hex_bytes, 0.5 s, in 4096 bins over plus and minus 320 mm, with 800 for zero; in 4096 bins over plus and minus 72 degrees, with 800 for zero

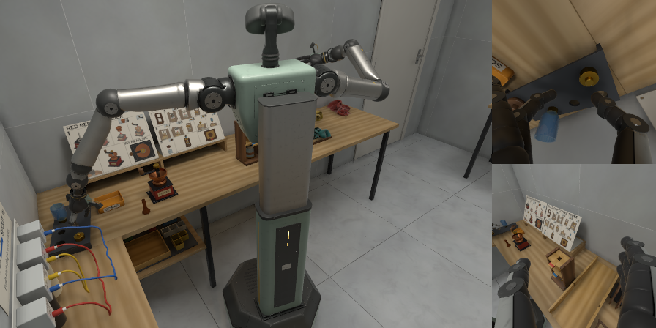R 266 429 1720, -91 34 24, 24 -6 97, 126, tips 0 -75 145, 23 74 147, 0 74 147, -23 74 147. L -745 875 999, -28 96 9, -17 4 -98, 49, tips 0 34 144, 23 -101 131, 0 -33 146, -23 -100 132. Base. Camera 997, -2 52 85, 100 3 0

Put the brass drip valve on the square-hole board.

8017FF80280080080000080080080080080080080080080080080080081485A8617D281D7C89AC800800800800800800800800800800800800800800800
